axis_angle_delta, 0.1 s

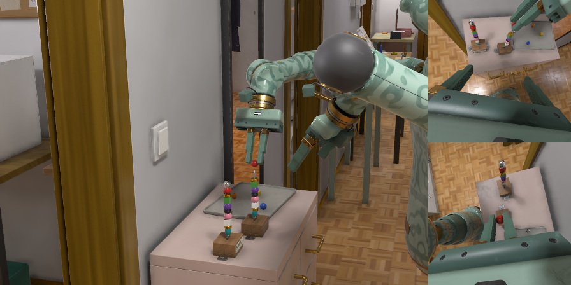R 506 -66 187, 8 46 -88, 99 -17 0, 17. L 375 41 223, 48 -30 -83, -53 -85 0, 110. Camera 361 1358 617, 16 -95 -26, -99 -16 -2

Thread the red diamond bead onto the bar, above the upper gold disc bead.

right position: -0.1 0.1 -0.3; rotation: 0.34 0.13 0.93 0.3; gripper: 1.2
left position: 0.0 0.0 0.0
